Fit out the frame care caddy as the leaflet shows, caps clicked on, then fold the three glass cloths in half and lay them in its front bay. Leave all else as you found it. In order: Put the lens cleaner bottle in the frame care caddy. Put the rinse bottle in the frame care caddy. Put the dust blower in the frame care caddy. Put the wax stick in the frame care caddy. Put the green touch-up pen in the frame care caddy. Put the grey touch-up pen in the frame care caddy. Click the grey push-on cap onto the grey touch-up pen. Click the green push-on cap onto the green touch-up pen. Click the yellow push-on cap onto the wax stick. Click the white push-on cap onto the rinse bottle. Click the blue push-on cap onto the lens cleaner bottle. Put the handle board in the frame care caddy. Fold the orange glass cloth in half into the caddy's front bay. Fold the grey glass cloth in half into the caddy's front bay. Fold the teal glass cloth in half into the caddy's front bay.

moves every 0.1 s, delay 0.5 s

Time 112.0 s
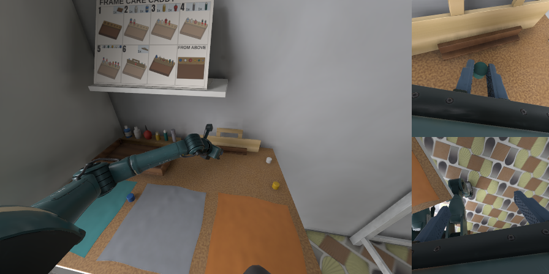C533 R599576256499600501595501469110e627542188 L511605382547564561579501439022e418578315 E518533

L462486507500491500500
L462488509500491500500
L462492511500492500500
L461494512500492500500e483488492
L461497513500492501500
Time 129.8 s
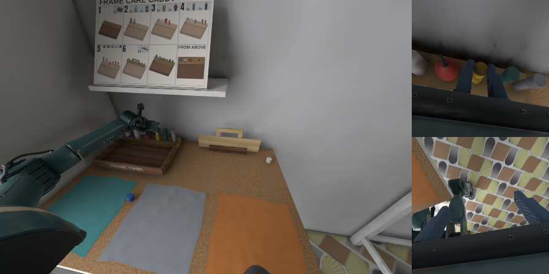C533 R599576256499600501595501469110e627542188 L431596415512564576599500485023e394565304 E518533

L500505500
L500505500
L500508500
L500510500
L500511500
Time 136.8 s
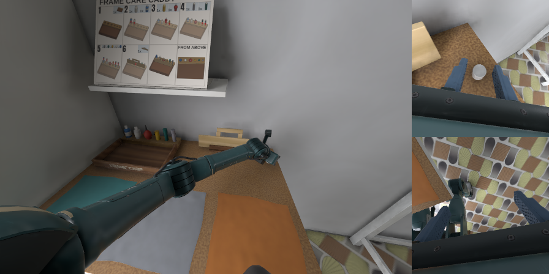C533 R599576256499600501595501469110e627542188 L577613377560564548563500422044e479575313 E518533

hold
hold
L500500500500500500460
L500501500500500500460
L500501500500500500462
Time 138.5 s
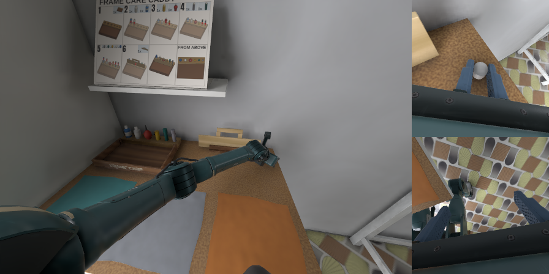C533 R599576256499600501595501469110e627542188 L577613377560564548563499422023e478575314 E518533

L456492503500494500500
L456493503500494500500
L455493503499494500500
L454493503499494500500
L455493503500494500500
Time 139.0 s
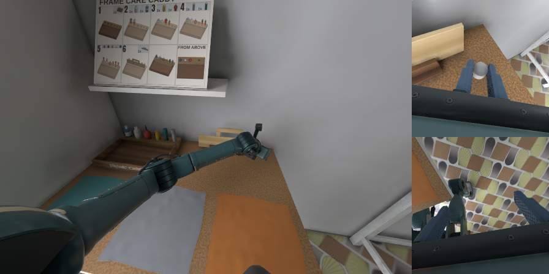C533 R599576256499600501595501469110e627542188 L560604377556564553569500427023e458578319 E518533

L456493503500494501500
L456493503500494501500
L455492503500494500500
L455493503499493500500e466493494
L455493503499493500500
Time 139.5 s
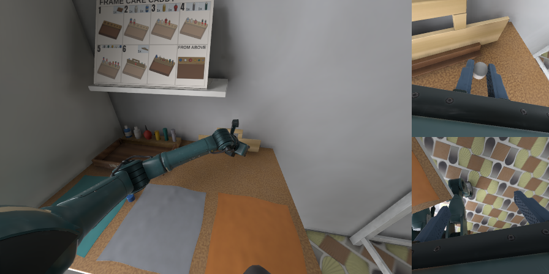C533 R599576256499600501595501469110e627542188 L536600379550564558576499435023e438580319 E518533

L456492503500494500500
L456493503500494500500
L456493504500494500500
L456493506500494500500
L456495508500493500500
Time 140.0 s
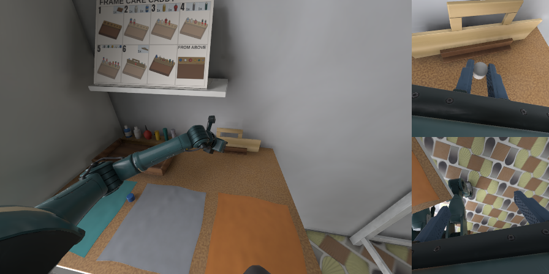C533 R599576256499600501595501469110e627542188 L512596380542564564583500445023e419577316 E518533

L455497510500493500500
L456498511500493500500
L457498512500492501500
L456498512500492501500e479486487
L456498512500493500500
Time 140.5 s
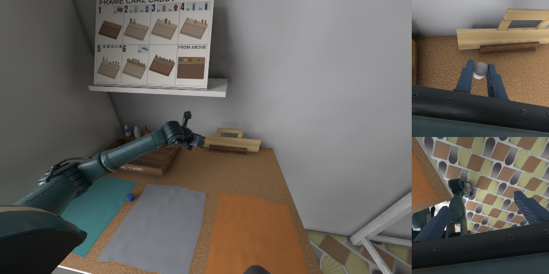C533 R599576256499600501595501469110e627542188 L487592383535564568589499455023e403573308 E518533

L455498512500493500500
L456498511500493500500
L456497512500492500500
L456498512500492500500
L456498512500493500500
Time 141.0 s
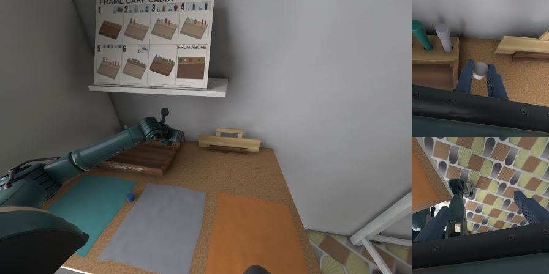C533 R599576256499600501595501469110e627542188 L463590389525564573595500468023e391566301 E518533

L456498511500493500500
L456498511500492500500
L457498513500492501500
L457498514500493501500
L460499518500493500500
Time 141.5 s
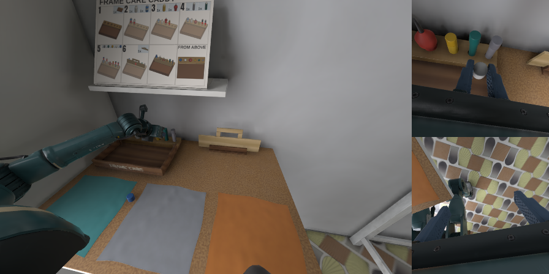C533 R599576256499600501595501469110e627542188 L439589395515564575598499481023e383560294 E518533

L463499522500493500500
L469500523500494500500
L475500521501495500500
L482500516
L488499511500498501500
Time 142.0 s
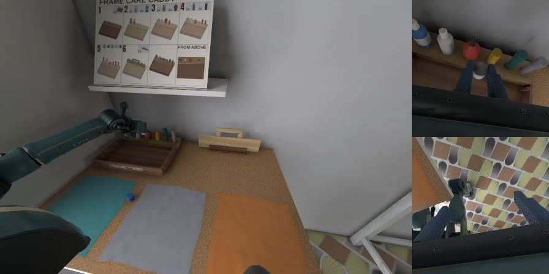C533 R599576256499600501595501469110e627542188 L415588402504564576600500495023e381558292 E518533

L494499505
hold
hold
L500501502
L500501505
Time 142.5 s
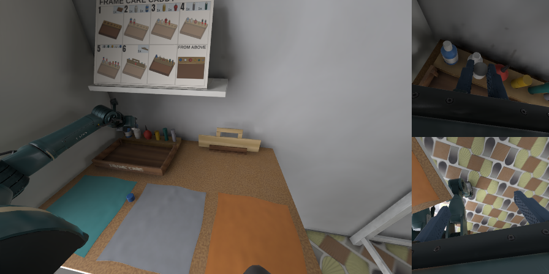C533 R599576256499600501595501469110e627542188 L401588413498564577600499503023e386560298 E518533

L500501507500500499500
L500501508
L499501509
L499502509
L500502508
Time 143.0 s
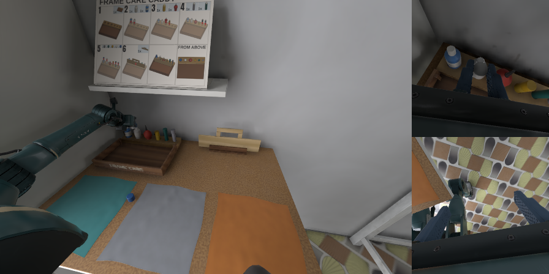C533 R599576256499600501595501469110e627542188 L401588414497564576600500504023e387561299 E518533

L500501507501499500500
L499500505
L500500503
hold
hold
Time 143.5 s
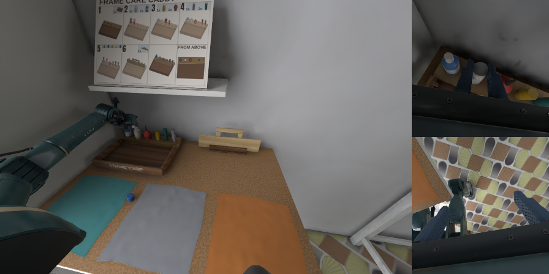C533 R599576256499600501595501469110e627542188 L400589419498565576600499504023e391562303 E518533

L500500500
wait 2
L500501500499501500500
hold
L500503500
L500504500
L500505500
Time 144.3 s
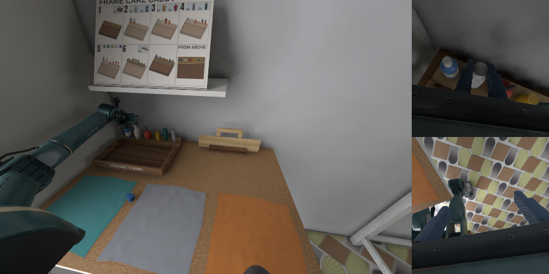C533 R599576256499600501595501469110e627542188 L400589420497564577600499505023e392563304 E518533

L500505500
L500506500
L500506500
L500506500
L500505500
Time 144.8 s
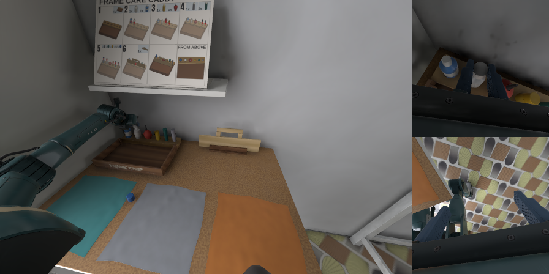C533 R599576256499600501595501469110e627542188 L400591420498565576600499504023e392563304 E518533

L500505499
L500508500
L500510500
L500511500
L499501501499500500500
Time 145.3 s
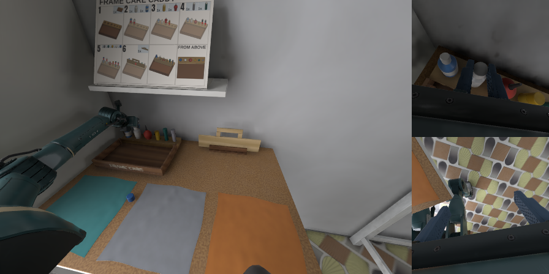C533 R599576256499600501595501469110e627542188 L400593421498564577600499504023e392564304 E518533

hold
hold
hold
hold
hold
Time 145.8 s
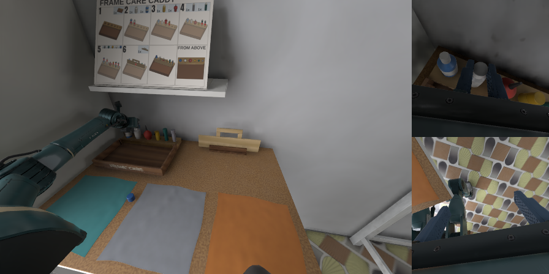C533 R599576256499600501595501469110e627542189 L400594421498564577600499504023e392564304 E518533

L500501499499500500511
hold
hold
hold
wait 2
L500499496
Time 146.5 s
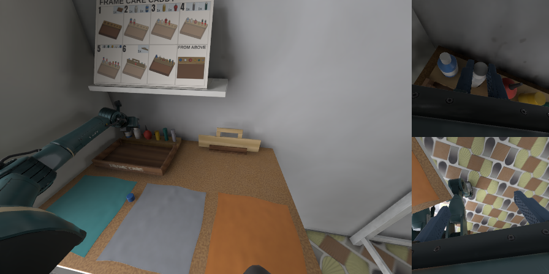C533 R599576256499600501595501469110e627542188 L400594420498565576600499504031e392564304 E518533

L501499491
L501499486
L501499484
L500498484
L501498486
L501499490
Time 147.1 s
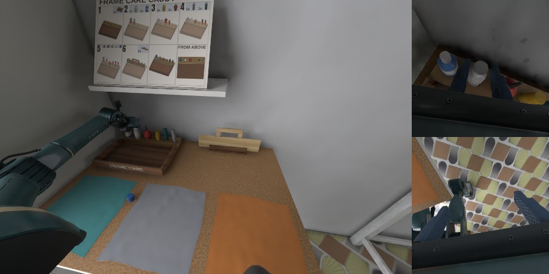C533 R599576256499600501595501469110e627542188 L400594419498565576600499504034e391563302 E518533

L501500493
hold
hold
hold
hold
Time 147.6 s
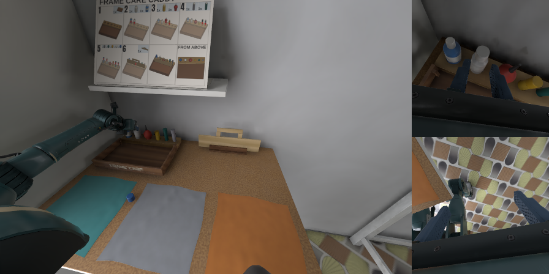C533 R599576256499600501595501469110e627542188 L401593411497565576600499504034e385561296 E518533

Le503510500
Le506518500
L500501500e507518501
Le508518501
Le509519501
Le511520502
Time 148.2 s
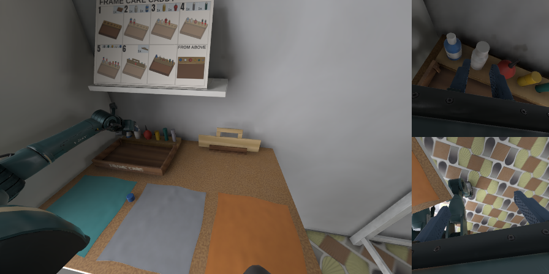C533 R599576256499600501595501469110e627542188 L401593410498565576600499504034e384562295 E518533

Le513520503
Le514520503
L499500500
Le505506501
hold
